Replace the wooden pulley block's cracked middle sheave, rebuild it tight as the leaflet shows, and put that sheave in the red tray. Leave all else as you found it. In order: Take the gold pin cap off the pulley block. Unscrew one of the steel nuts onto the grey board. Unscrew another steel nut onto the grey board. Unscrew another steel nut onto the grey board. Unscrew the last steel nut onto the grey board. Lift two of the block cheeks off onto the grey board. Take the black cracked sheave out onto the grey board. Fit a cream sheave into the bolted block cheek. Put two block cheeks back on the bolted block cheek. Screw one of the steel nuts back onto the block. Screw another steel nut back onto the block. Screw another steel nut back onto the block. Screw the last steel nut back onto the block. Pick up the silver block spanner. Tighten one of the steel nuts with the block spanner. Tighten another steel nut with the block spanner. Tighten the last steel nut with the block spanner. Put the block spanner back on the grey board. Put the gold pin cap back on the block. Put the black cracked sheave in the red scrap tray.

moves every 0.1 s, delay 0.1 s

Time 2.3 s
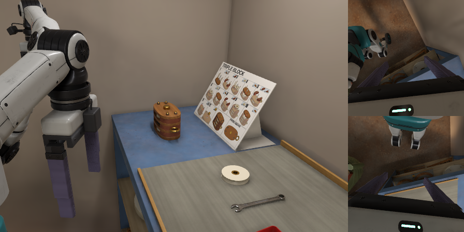C522 R458582365500600500507500600128e435542298 L388573491500600500507500600128e425525428

hold
R500498500 L500498500
R500494500e500494500 L500494500e500494500
R500489500e500488500 L500489500e500488500
R500484500e500483499 L500484500e500483500
R500479500e500480500 L500480500e500480500
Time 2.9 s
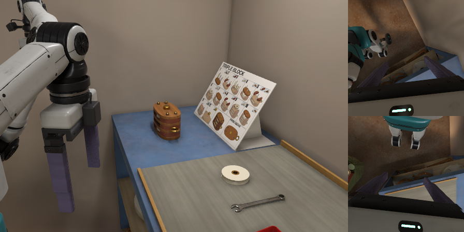C522 R458578365500600500507500600128e435538298 L388568491500600500507500600128e425520428

R500474500e499478501 L500475500e499478501
R500476500e499478501 L500475500e499479501
R500479500e500479500 L500479500e500480500
R500479500e500479501 L500479500e500479500
R500478500e500479501 L500478500e500479500
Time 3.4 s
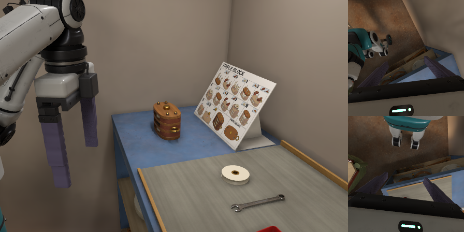C522 R458565364500600500507500600128e435526299 L388555491500600500507500600128e424509428

R500480500e500480500 L500480500e500479500
R500481500e500480500 L500481500e500480500
R500482500e500480500 L500481500e500480500
R500480500e500480500 L500480500e500480500
R500479500e500480500 L500480500e500480500
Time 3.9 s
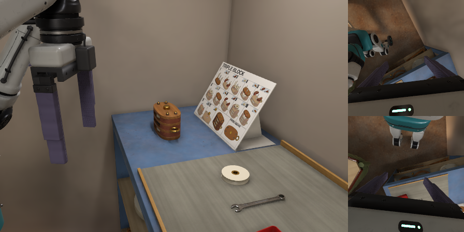C522 R458554364500600500507500600128e435515299 L388544491500600500507500600128e424497428

R500480500e500480500 L500480500e500480500
R500481500e500480500 L500480500e500480500
R500480500e500480500 L500480500e500480500
R500480500e500480500 L500480500e500480500
R500480500e500480500 L500480500e500480500
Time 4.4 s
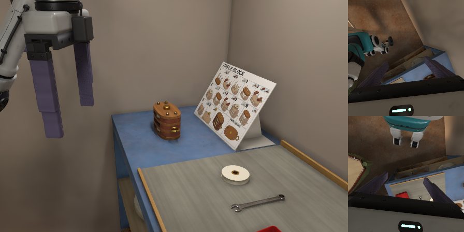C522 R458542364500600500507500600128e435503299 L388532491500600500507500600128e424486428

R500481500e500480500 L500481500e500480500
R500483500e501481499 L500483500e501480500
R500487500e502483498 L500487500e502481500
R500492500e501489498 L500492500e502488500
hold
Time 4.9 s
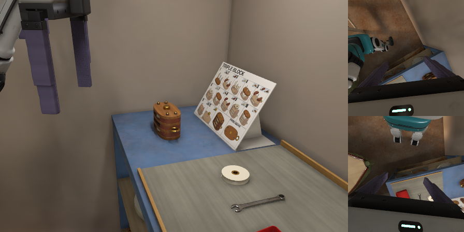C522 R458534364500600500507500600128e435494298 L388524491500600500507500600128e425477428

hold
hold
hold
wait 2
L499500500
L496501499500498500500
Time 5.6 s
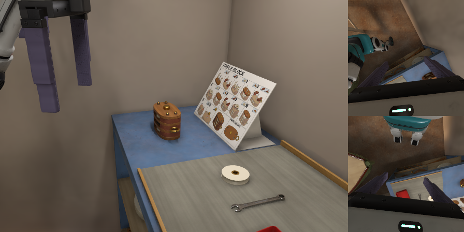C522 R458534364500600500507500600128e435494298 L388524491500600500507500600128e425477428

L492503499499497500500e503503507
L488504498499496501500e505505512
L485504497498494501500e505506513
L482505495498492501500e506507516
L479505493499491501500e507509519
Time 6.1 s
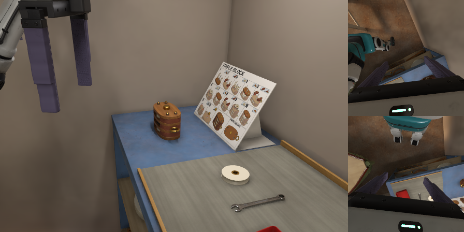C522 R458534364500600500507500600128e435494298 L380527489499600498497502600128e427479435

L476505491499490501500e507511521
L474504489500489502500e507513524
L473503487500488503500e507516526
L473501485501487504500e507518528
L473499482502487505500e506521530
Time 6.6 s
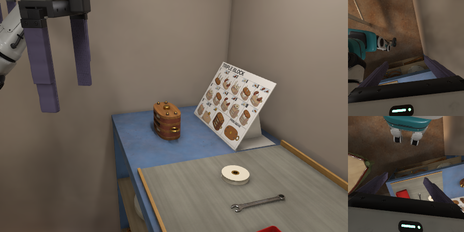C522 R458534364500600500507500600128e435494298 L365528481495600499473500596128e430487448

L474496480504486507500e504523532
L475494478505485508500e502525533
L478491476506485510500e499526534
L481489476507486512500e497529534
L484486475508487514500e493530534
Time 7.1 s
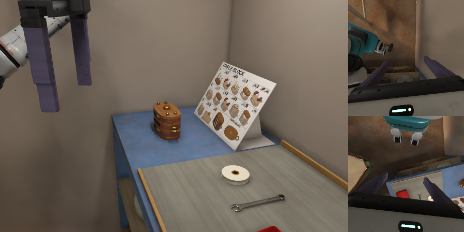C522 R458534364500600500507500600128e435494298 L354524470479598507451484586128e431500466

L487483475508487516500e489531534
L491481475509488519500e486531533
L496479475509489521500e484530530
L500477475507489523500e482529527
L506475474505488524500e481526523
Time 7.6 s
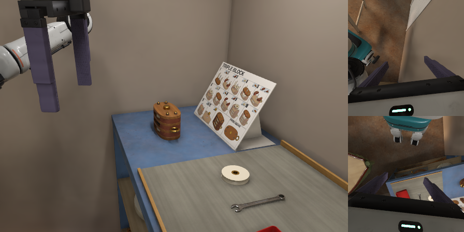C522 R458534364500600500507500600128e435494298 L350512455438577513448447566128e423516482

L512474472504487524500e482522519
L518474468503486523500e486516513
L525476464503484521500e489511509
L532478462504482519500e492507506
L538482460505480517500e496504503
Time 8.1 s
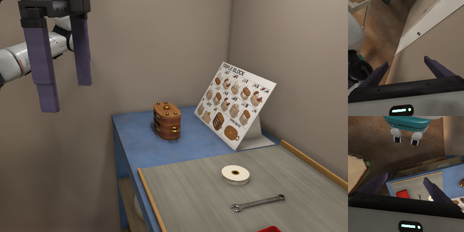C522 R458534364500600500507500600128e435494298 L362500438412547498458424550128e416525489

L543488459507479515500e499503501
L546494459508479514500e499502501
L547500461509479513500e501503500
L548505464510480512500e500502501
L548511468510481511500e500501500
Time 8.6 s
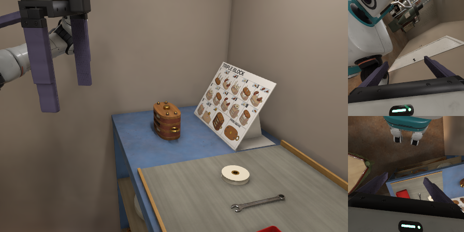C522 R458534364500600500507500600128e435494298 L387498418408524469469408522128e416526489

L546516472510482510500e500501500
L543519476511484510500e500503501
L540522480511485509500e500501500
L537524483510486508500e498500501
L532524486510488507500e499501501
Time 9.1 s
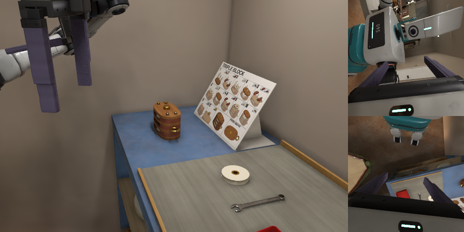C522 R458534364500600500507500600128e435494298 L410509406416514447485401497128e416527489

L527524490509490506500e501503500
L524523492508491505500e499502501
L520520494507492505500e498500501
L515517497506494504500e498500501
L512514498505496503500
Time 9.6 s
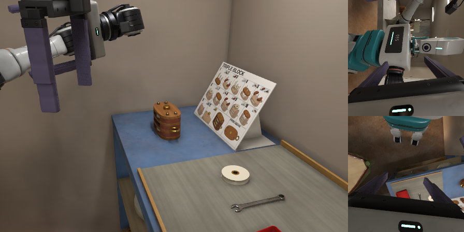C522 R458534364500600500507500600128e435494298 L422520402424513437498402481128e416528489

L509510498504497502500
L505506499502498501500
hold
hold
hold
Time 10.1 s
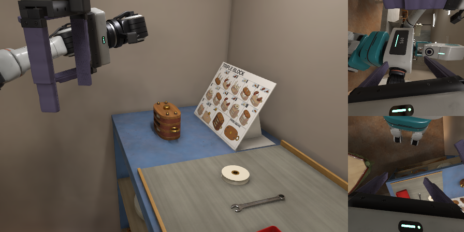C522 R458534364500600500507500600128e435494298 L425523402425514435501402478128e416529489

B500500503
B500500514
B500500530
R500500502 B500500546
B500500558
L499500501 B500500565
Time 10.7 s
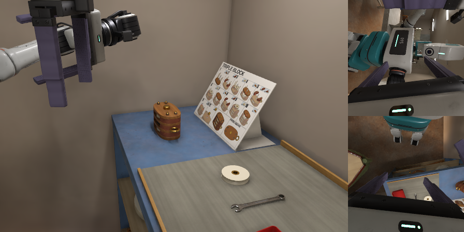C522 R457534375500600500496500600128e443494308 L420523408432514428503402478128e399529495

B500500567
B500500564
B500500557
B500500545
B500500531
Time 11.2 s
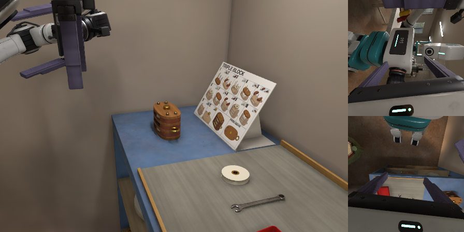C522 R451534396500600500473500596128e453494327 L407523420452514414508402480128e368529499

L501500499 B500500515
R501500499 B506500508
B517500515
B531501529
R502501502 B544502541
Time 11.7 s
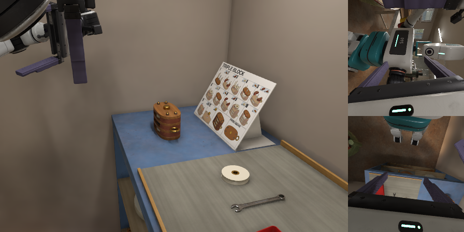C522 R453534403500600501466500594128e462494336 L407523423458515410509402480128e364529502

B553502550
B558503556
R500500501 B560503558
B559503556
B553503551
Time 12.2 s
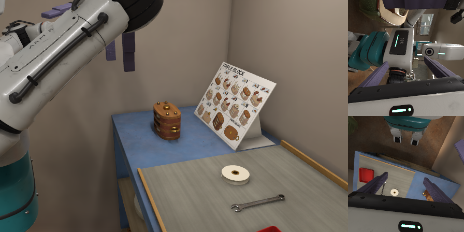C522 R471534433500600500448500585128e494494369 L422523444477514404513402482128e364529511

B544502542
B533501532
B520500519
R499499498
R499499497
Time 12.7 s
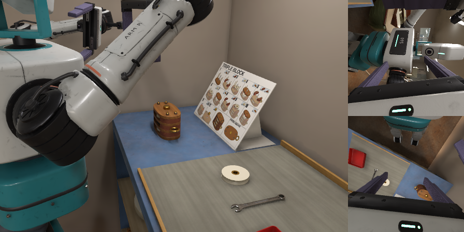C522 R479534453500600500438500578128e507494388 L430523458489514402515402484128e364529516

hold
hold
hold
hold
hold
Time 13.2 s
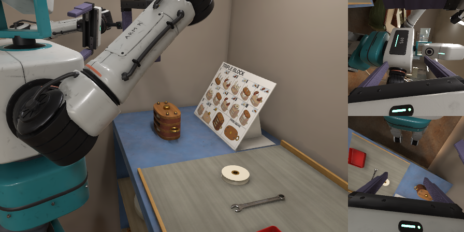C522 R479534452500600500438500578128e507494387 L429523457488514402515402484128e364529516

R500500500
hold
hold
R509504495500502500500e505498491 L504504504502497502500
R520509489500504500500e510495480 L509509509505494504500
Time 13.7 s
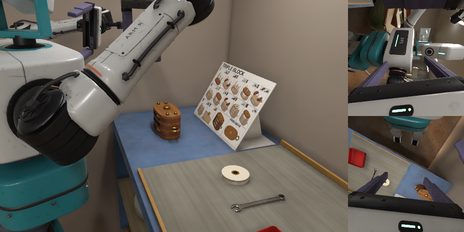C522 R480535451500600500439500579128e507494386 L430524458490515402517403483128e363529516

R532513484500507500500e514494471 L516515515509490506500
R540516480500509500500e519499468 L521521520513486508500
R544518477500510500500e523507468 L527527528516482510500
R546519477500510500500e523512469 L532532534519478513500
R546520477500510500500 L535537539522475515500
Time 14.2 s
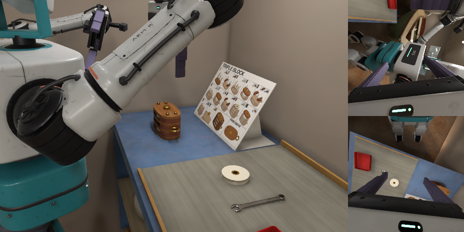C522 R502544440500600501453499588128e518495369 L442537471513540409540414468128e362527515

R546519476499510500500 L537539542523474515500
R546519477499510500500 L536539543524474515500
R546519477500510500500 L535539545524473515500
R546519477500510499500e511513474 L535538546524473515500e516481499
R545519477500510499500e508511477 L534537546524473515500e523477498
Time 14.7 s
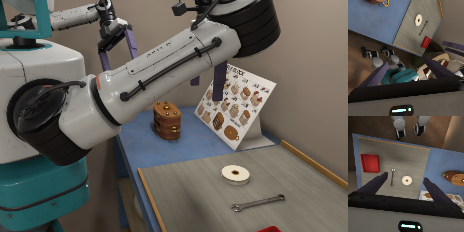C522 R527555428500600500470499596128e527504354 L461558495531579448579447468128e368521515

R544519478500510500500 L532536546524473515500
R541518479499509500500 L531536546524473515500
R532513484499507499500 L530535547525474515500
R522509489500505499500 L529534546525474516500
R511504494 L528533545524474515500
